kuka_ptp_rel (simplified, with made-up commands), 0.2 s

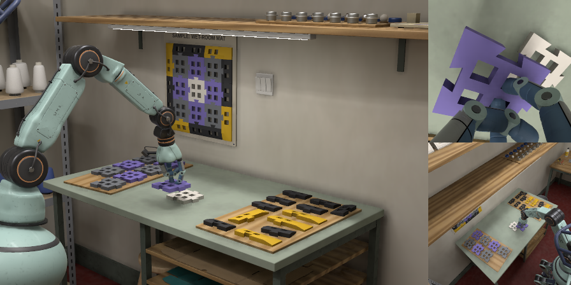R joints 25 21 103 9 37 -13, 464 -210 87, 17 -5 -98, 94 -30 17, 21, tips 0 29 102, 13 4 148, -12 5 147. Torso joints 195. Base. Camera -1364 -1416 749, 85 48 -23, 49 -87 0

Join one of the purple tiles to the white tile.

PTP_REL {A1 -1.31, A2 0.88, A3 2.63, A4 1.16, A5 -4.03, A6 0.44}
GRIP(6.0)
